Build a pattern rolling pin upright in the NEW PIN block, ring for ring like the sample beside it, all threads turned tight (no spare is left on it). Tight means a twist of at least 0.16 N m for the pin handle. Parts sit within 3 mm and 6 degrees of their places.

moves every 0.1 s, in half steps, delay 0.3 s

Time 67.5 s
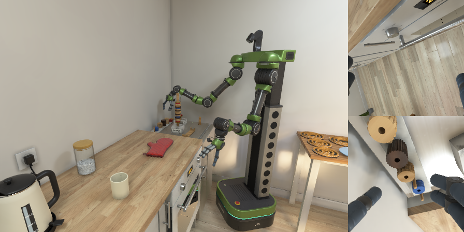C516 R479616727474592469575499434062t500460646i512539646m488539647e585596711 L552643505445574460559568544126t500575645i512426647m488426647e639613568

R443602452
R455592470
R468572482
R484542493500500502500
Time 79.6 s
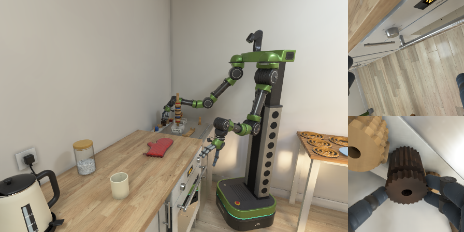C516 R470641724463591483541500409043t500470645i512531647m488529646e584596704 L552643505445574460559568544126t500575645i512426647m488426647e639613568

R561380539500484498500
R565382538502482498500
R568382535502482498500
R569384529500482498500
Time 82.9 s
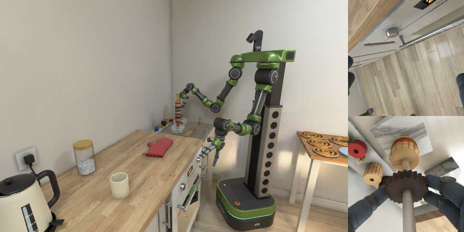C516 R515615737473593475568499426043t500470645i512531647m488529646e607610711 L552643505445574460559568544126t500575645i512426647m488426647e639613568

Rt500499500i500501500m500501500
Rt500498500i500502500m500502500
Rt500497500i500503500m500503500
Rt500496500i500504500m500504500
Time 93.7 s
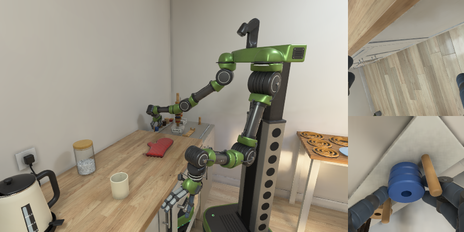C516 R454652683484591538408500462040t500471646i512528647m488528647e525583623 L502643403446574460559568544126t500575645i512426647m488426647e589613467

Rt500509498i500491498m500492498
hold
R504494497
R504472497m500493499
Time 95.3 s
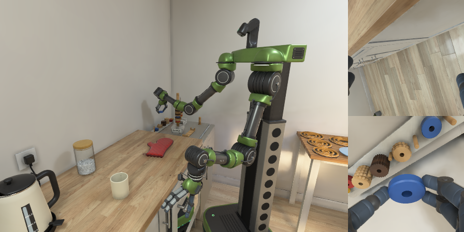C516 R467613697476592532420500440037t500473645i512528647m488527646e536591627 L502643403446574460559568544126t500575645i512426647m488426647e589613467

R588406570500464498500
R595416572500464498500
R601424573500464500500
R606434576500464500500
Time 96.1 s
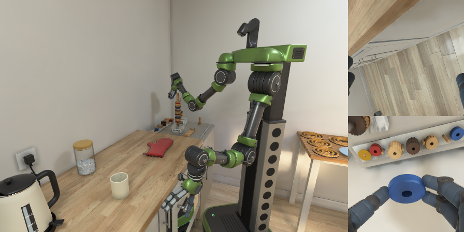C516 R495583721466592519451500413037t500473645i512528647m488527647e547589645 L502643403446574460559568544126t500575645i512426647m488426647e589613467

R574488552500478500500
R545496530500486500500
hold
hold
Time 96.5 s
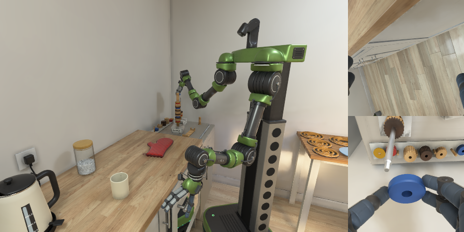C516 R510578732464592513467500406037t500473645i512528647m488527647e557586656 L502643403446574460559568544126t500575645i512426647m488426647e589613467

hold
hold
hold
hold
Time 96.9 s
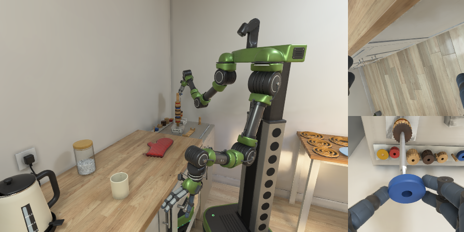C516 R516577736463592511473500404037t500473645i512528647m488527647e560585658 L502643403446574460559568544126t500575645i512426647m488426647e589613467

hold
R504496497
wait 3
R504516501498500500500
R505532505
R505542505496500503500
R503538504498500502500
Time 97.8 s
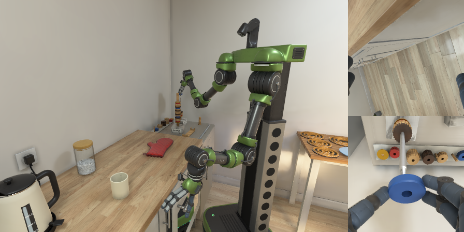C516 R516577736463592511473500404037t500473645i512528647m488527647e560585658 L502643403446574460559568544126t500575645i512426647m488426647e589613467

R502536500
R502538498
R504554497
R504578497
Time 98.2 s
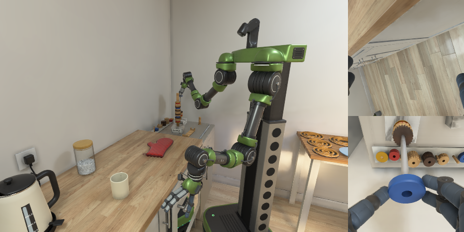C516 R516582737463592509473499404037t500473645i512528647m488527647e562588657 L502643403446574460559568544126t500575645i512426647m488426647e589613467

R504604499
R504624497
R504630497
R504624497
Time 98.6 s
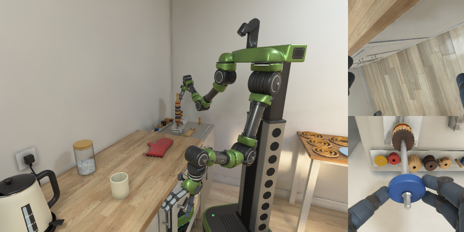C516 R516592737462592509473498404037t500473645i512528647m488527647e564592653 L502643403446574460559568544126t500575645i512426647m488426647e589613467

R502598498
R502568498t500506499i500493499m500495499
R502536498t500502500i500498500m500498500
R504516497t500499500i500501500m500501500
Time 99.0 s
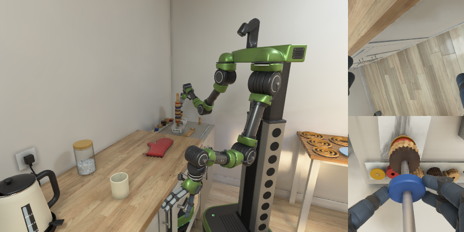C516 R516613737462592509473498404037t500473645i512528647m488527647e567599646 L502643403446574460559568544126t500575645i512426647m488426647e589613467

Rt500498500i500502500m500502500
Rt500497500i500504500m500504500
R502498500t500497500m500504500
hold
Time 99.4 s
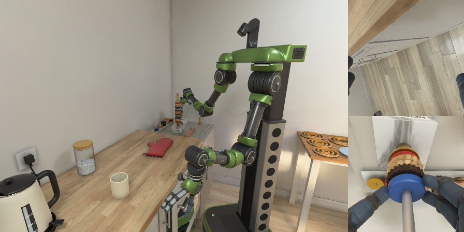C516 R516622737462592509473498404039t500472645i512528647m488527647e569601643 L502643403446574460559568544126t500575645i512426647m488426647e589613467

Rt500498500m500502500
hold
Rm500501500
Rt500499500
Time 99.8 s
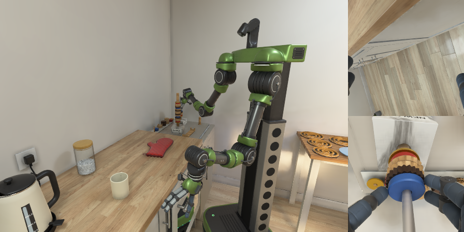C516 R516623737462592509473498404046t500468645i512532647m488531647e569601643 L502643403446574460559568544126t500575645i512426647m488426647e589613467

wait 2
R527492490t500496500i500504500m500503500
R549488482m500504500
R571488459500496500500t500494500i500507500m500507500
R577492435500494500500i500505500m500505500
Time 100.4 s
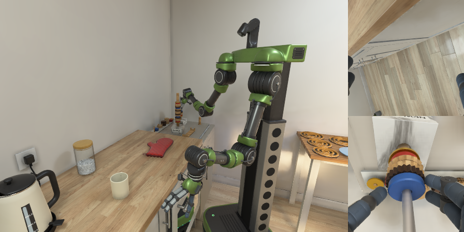C516 R516623737462592509473499404048t500467645i512532647m488532647e569601643 L502643403446574460559568544126t500575645i512426647m488426647e589613467

R564500405500488500500
R546506386500486500500
R527512374500482498500
R518514370500480498500
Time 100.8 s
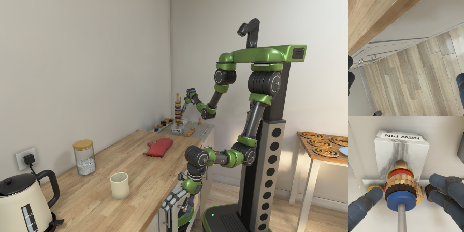C516 R527621730462592509475499403060t500461645i512538647m488538647e574606638 L502643403446574460559568544126t500575645i512426647m488426647e589613467

R512514369498480498500
R510514369498480500500
R508514370498478500500
R508514370498478500500
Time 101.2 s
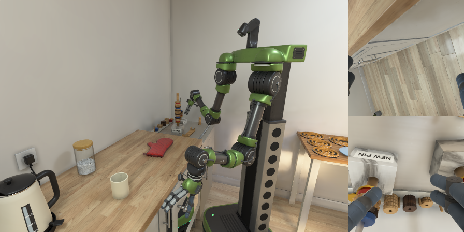C516 R531623709462592505484499401061t500461645i512539647m488539647e580613623 L502643403446574460559568544126t500575645i512426647m488426647e589613467

R506512372498478500500
R506512378498480500500
R506510399498484500500
R507508423498488500500
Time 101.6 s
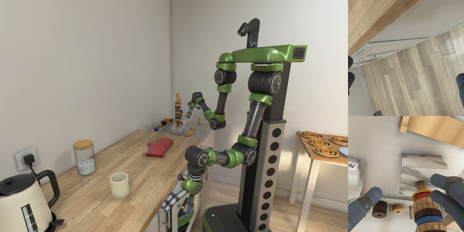C516 R532625690462592501495499400061t500461645i512539647m488539647e587618606 L502643403446574460559568544126t500575645i512426647m488426647e589613467

R505504456
hold
R501502496
hold
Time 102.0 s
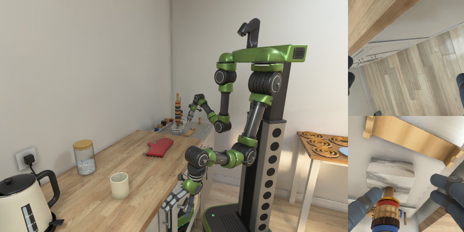C516 R533627672462593497505499400061t500461645i512539647m488539647e594619593 L502643403446574460559568544126t500575645i512426647m488426647e589613467

hold
hold
hold
hold
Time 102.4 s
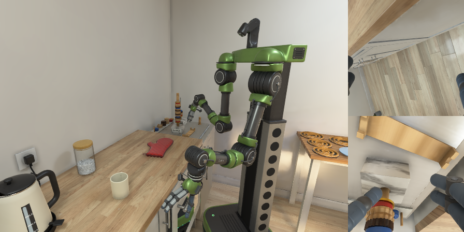C516 R533628669462592496506498400061t500461645i512539647m488539647e596619591 L502643403446574460559568544126t500575645i512426647m488426647e589613467

R500500502
hold
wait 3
R502494502 L502494500
R502482502e500482500 L502480500e500482500
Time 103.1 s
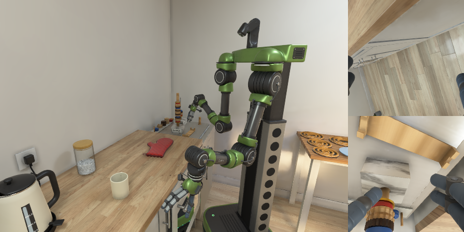C516 R533628669462592496506498400061t500461645i512539647m488539647e596619591 L502643403446574460559568544126t500575645i512426647m488426647e589613467

R502464502e500464500 L502462500e500464500
R502448500e500448500 L502446502e500448500
R504444499e500444500 L502444502e500444500
R502450500e502446498 L502450502e500446500
R502466502e502462498 L502466500e500462500
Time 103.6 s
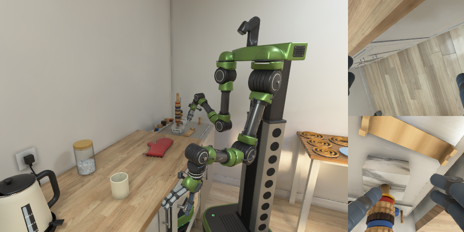C516 R533625670462592496506498400061t500461645i512539647m488539647e595617592 L502640403446574460559568544126t500575645i512426647m488426647e589611467

hold
hold
hold
B500499500
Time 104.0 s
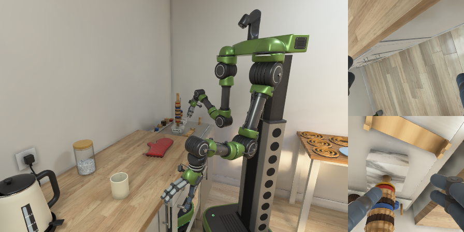C516 R533617670462592496506498400061t500461645i512539647m488539647e596608591 L502632403446574460559568544126t500575645i512426647m488426647e589602467

R502498500 B497495500
B492486500
B485476500
B480467500
B475459501
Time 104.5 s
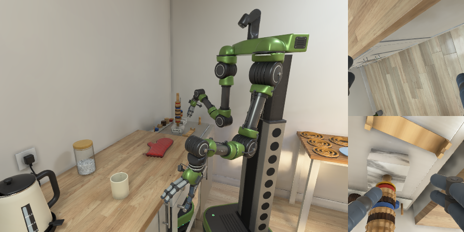C516 R533616670462593496506498400061t500461645i512539647m488539647e596607592 L502632403446574460559567544126t500575645i512426647m488426647e589602468

B472452501
B468447501
B466443500
L500498500 B464441500
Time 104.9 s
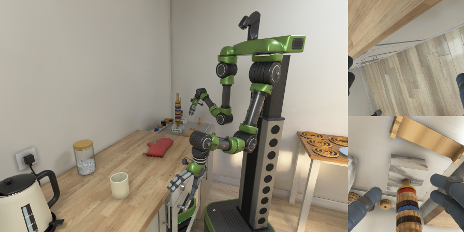C516 R539616686462592496506498400061t500461645i512539647m488539647e601607606 L509631420446574460559568544126t500575645i512426647m488426647e594602482

B464440500
B464440501
B466442501
B468446501
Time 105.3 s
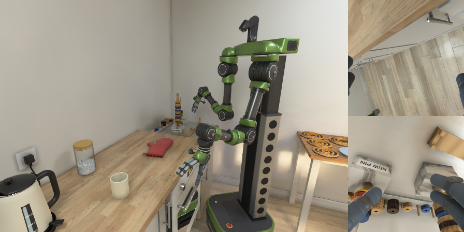C516 R549616712462592496506498400061t500461645i512539647m488539647e610607631 L518631446446574460559568544126t500575645i512426647m488426647e604602507

B471452500
B474458500
B479466500
B485475500
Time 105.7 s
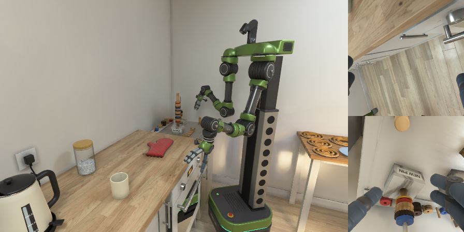C516 R558617739462592495506498400061t500461645i512539647m488539647e619607657 L528631472446574459559568544126t500575645i512426647m488426647e613602533

B491484500
hold
hold
hold
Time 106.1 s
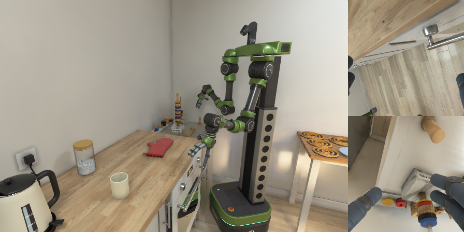C516 R563617753462592495506498400061t500461645i512539647m488539647e626607674 L534631486446573459559568544126t500575645i512426647m488426647e619602549

hold
hold
hold
hold
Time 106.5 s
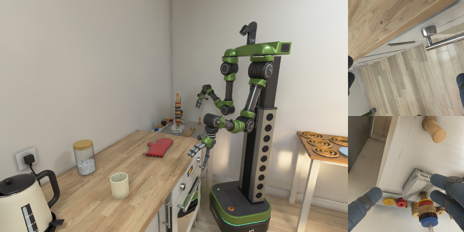C516 R563616753462593496506498400061t500461645i512539647m488539647e626607675 L533632486446574460559568544126t500575645i512426647m488426647e620602551

hold
hold
hold
R485500477500494500500
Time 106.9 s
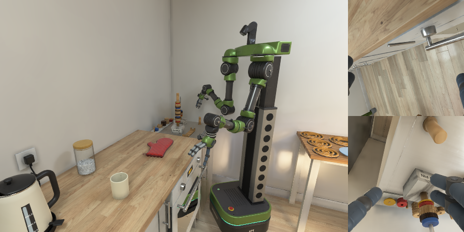C516 R563616754462592496506498400061t500461645i512539647m488539647e626607675 L534631487446574460559568544126t500575645i512426647m488426647e620602551

R464502454500488500500
R440506425500482502500
R423508405500478502500
R415508393500474502500
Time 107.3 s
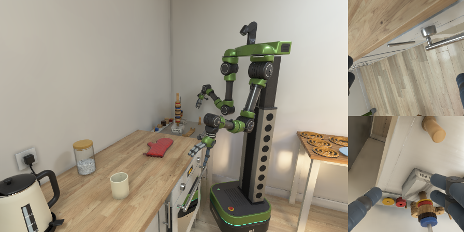C516 R562616752462593495508498400061t500460645i512539647m488539647e626607675 L533631486446574460559568544126t500575645i512426647m488426647e620602551

R408508392500472502500
R403512395500470502500
R398516402498470502500
R390520412498470502500 L502498502
